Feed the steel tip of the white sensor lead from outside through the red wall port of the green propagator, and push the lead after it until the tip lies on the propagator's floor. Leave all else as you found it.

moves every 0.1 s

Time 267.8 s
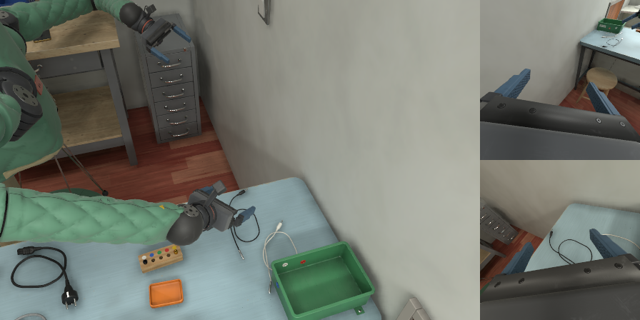C545 R496703419548549573583503444110e364613346 L446686574580537452442525422110e332692702

R499498500 L499499500
R499498499500501501500
R499497498500503503495
R499496495501506507500
R500496491502508511488 L498498501
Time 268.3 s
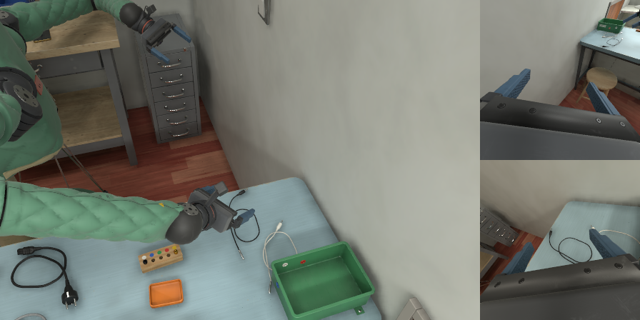C545 R496703417549551571580507440109e364609348 L446686574580537452442525422110e333692702

R501496486503512515500
R501496483503516518493
R502495480503519521500
R503495478503522522492
R504496478504524522500e527456542
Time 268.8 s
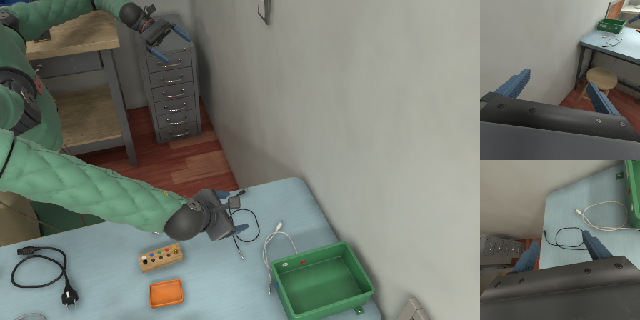C545 R498701407549565558545538419083e370589362 L446686574580537452442525422110e333692702

R504498478504524521493e530460545
R505498477504525520500e533464547
R505499478503526518493e534469547
R506498477503528517500e534473547
R506500478503528516492e529483537
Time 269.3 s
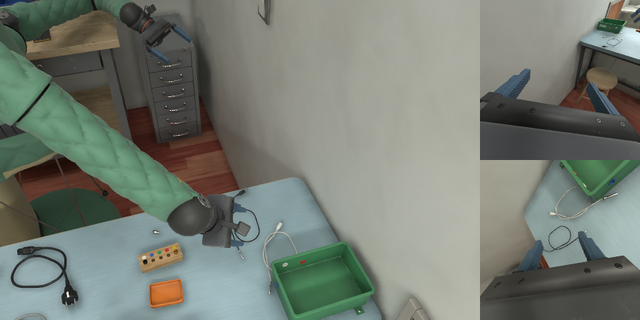C545 R501701394547579540487551415061e385570386 L446686574580537452442525422110e333692702

R506500479503528515500e525491527
R506501478503529514493e524494524
R506502478503530513500e525496524
R507503478502531512493e527497525
R508503479502532511500e529498526
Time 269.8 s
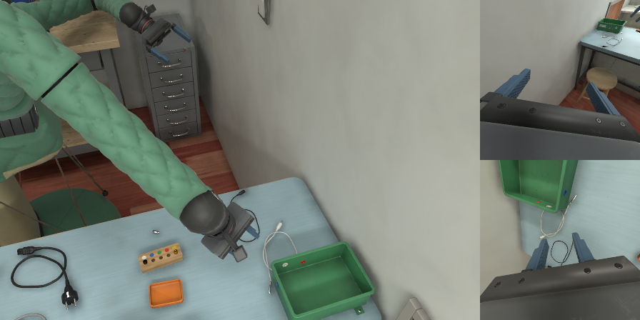C545 R505704383543588520434545440047e395566399 L446686574580537452442525422110e333692702

R507505480502532509492e531501527
R508507481501531507500e533503528
R508509482501532507494e533506525
R507510484501531505500e531508519
R507511486500530504496e529510516
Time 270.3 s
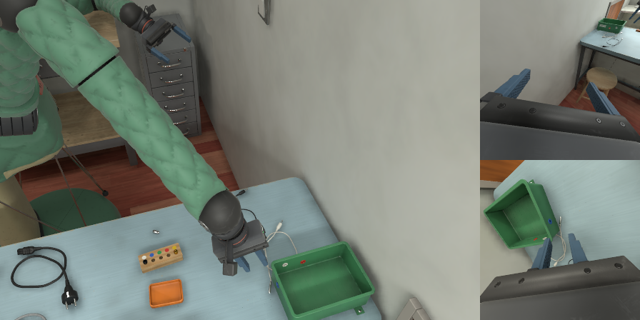C545 R510709373536593499407536489029e408567410 L446686574580537452442525422110e333692702

R506511490500526502500e526510513
R505510494500522501500e523510512
R503506496499516501500e519508510
R501504499499510500500e515507508
R500501500500506500500e511506506
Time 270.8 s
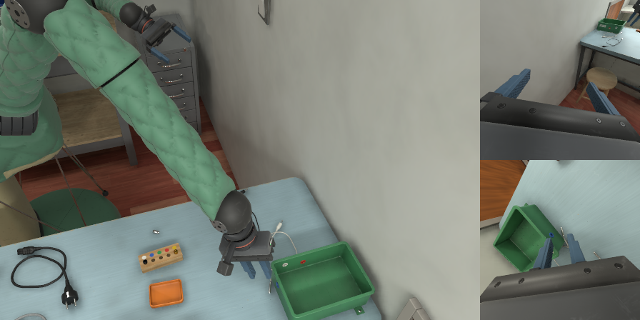C545 R512714370532594488407534517029e416569414 L446686574580537452442525422110e333692702

R499499500
hold
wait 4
R497497500
R497496500
hold
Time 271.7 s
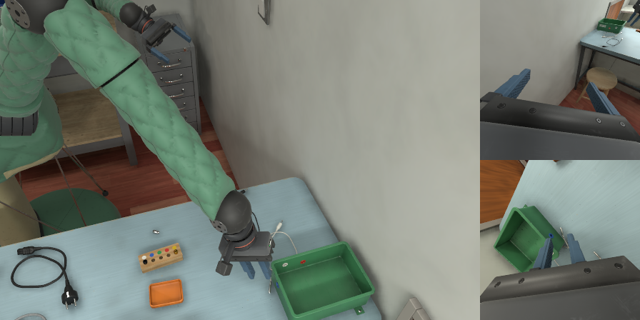C545 R512714370532594488408534519029e416570414 L446686574580537452442525422110e333692702

hold
hold
R499501499500500500484
R500504497501499501500
R501510496501499502500
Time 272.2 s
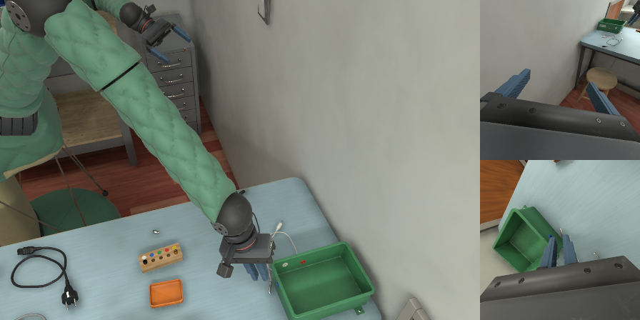C545 R512715370531594488407533519013e417571413 L446686574580537452442525422110e333692702

R503515495502498503500
R505520496503497504500
R507523497503497505500
R507522498503498505500
R507518500502498504500
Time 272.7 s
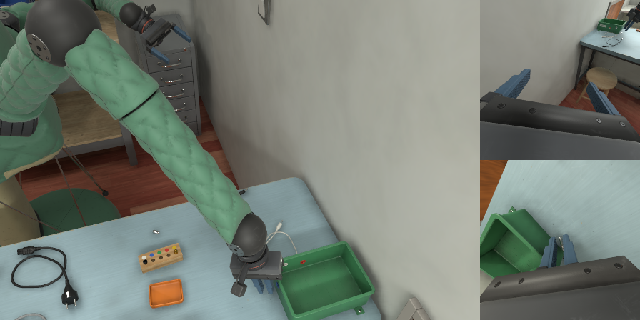C545 R516728367523597495404524516013e424580407 L446686574580537452442525422110e333692702

R504512500502498502500
R502506501501499501500
R500502500
R499499501
hold
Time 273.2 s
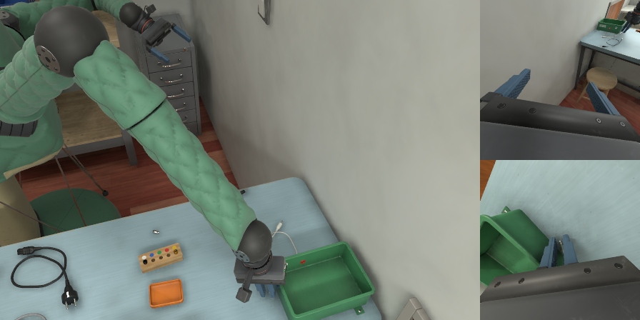C545 R517731368522598496404522515013e426584405 L445686574580537452442525422110e332692702

hold
R499500500501500500500
R500502500501500501500
R500502500
R499500501500500501500
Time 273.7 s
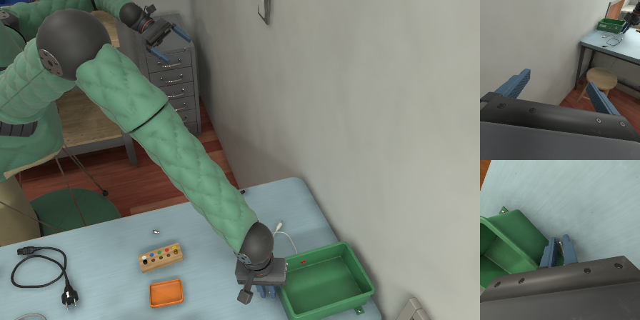C545 R518732368520598497403521515013e427585405 L446686574580537452442525422110e333692702

R498499502500501503500
R496498503501503504500
R495498504501506506500
R493499505501507507500e515507513
R493499507502508508500e513508508
